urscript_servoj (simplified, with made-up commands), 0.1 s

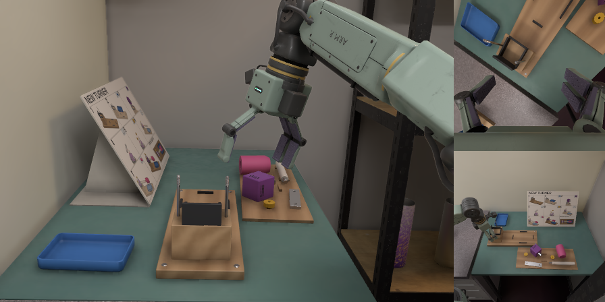R joints -62 115 55 115 65 98 -11, 627 -44 186, 27 -4 -96, -77 -61 -20, 117. Torso joints 608. Base. Camera 636 628 392, 5 -96 -27, -100 -6 3
servoj([-1.0770, 2.0081, 0.9650, 2.0032, 1.1346, 1.7159, -0.1961])
rq_move(6)
set_torso([0.608])
set_base([0.000, 0.000, 0.0000])

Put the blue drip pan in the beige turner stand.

servoj([-0.9860, 1.9770, 1.0692, 1.8792, 1.2928, 1.6900, -0.3047])
set_base([0.000, 0.000, 0.0001])
